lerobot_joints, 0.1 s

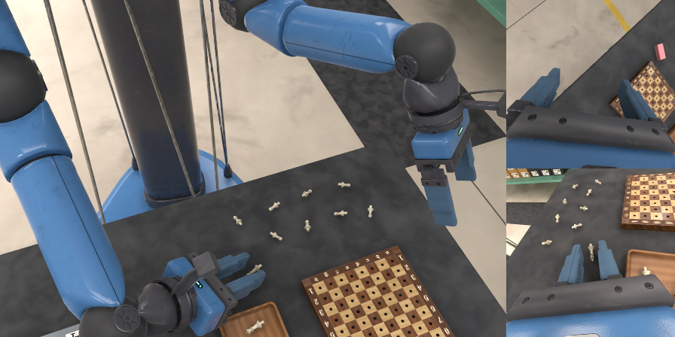R joints -22 27 44 60 -88 69, 435 132 18, -44 76 -48, 86 50 0, 27. L joints 36 -12 122 0 -79 -165, 397 443 91, 42 30 -85, 74 -65 13, 94. Torso joints 704. Camera 760 85 696, -60 10 -79, 16 99 0
{"right_j1.pos": -21.5, "right_j2.pos": 27.1, "right_j3.pos": 44.3, "right_j4.pos": 60.0, "right_j5.pos": -88.3, "right_j6.pos": 69.5, "right_grip.pos": 28, "left_j1.pos": 35.7, "left_j2.pos": -11.5, "left_j3.pos": 121.9, "left_j4.pos": -0.1, "left_j5.pos": -79.1, "left_j6.pos": -164.9, "left_grip.pos": 100, "t1.pos": 704.5}

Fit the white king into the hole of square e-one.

{"right_j1.pos": -21.5, "right_j2.pos": 27.3, "right_j3.pos": 43.8, "right_j4.pos": 60.0, "right_j5.pos": -88.1, "right_j6.pos": 69.2, "right_grip.pos": 23, "left_j1.pos": 35.7, "left_j2.pos": -11.4, "left_j3.pos": 121.8, "left_j4.pos": -0.1, "left_j5.pos": -79.1, "left_j6.pos": -164.9, "left_grip.pos": 100, "t1.pos": 704.3}
